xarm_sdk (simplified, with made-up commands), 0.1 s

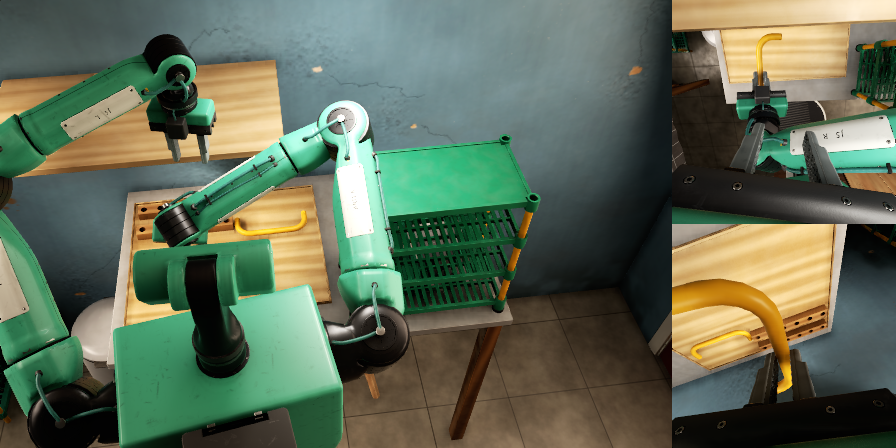R 526 49 266, 59 4 -80, 18 97 18, 14. L 480 -10 538, 1 1 -100, -36 -93 -1, 44. Base. Camera -465 -33 1363, 64 -18 -75, -27 -96 0
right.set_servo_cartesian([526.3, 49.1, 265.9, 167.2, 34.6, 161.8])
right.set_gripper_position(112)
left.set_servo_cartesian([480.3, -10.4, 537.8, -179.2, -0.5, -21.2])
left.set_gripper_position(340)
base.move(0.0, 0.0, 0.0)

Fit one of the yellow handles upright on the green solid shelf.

right.set_servo_cartesian([503.7, 14.7, 301.0, 165.9, 34.4, 160.6])
right.set_gripper_position(0)
left.set_servo_cartesian([480.2, -10.4, 538.1, -179.2, -0.6, -21.2])
